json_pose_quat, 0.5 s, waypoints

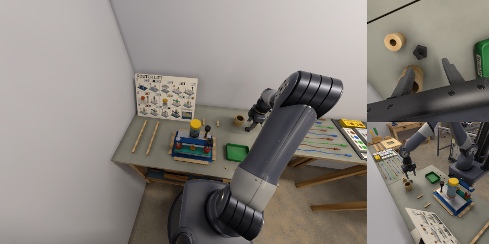R 540 -186 87, -1 1 -100, -100 5 1, 58. Base. Head 9 52. Camera 16 164 707, 61 9 -79, 15 -99 0
{"arm": {"position": [0.540, -0.186, 0.087], "rotation": [0.002, 0.688, -0.726, -0.005], "gripper": 0.058}, "base": [0.000, 0.000, 0.000], "head": [0.150, 0.907]}

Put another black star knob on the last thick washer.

{"arm": {"position": [0.555, -0.203, 0.054], "rotation": [0.001, 0.700, -0.714, 0.000]}, "head": [0.148, 0.906]}
